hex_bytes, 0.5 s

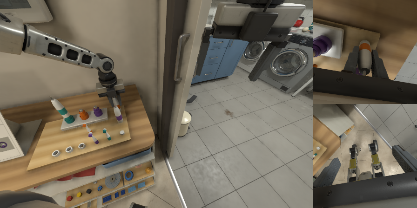R 162 134 245, 0 100 0, 98 0 -22, 110. L -199 399 411, 0 100 0, 94 0 33, 25. Base. Camera 1303, 0 70 71, 100 0 0

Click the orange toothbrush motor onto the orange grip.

8008008008008008000008017E06BC800800800FFF800800800
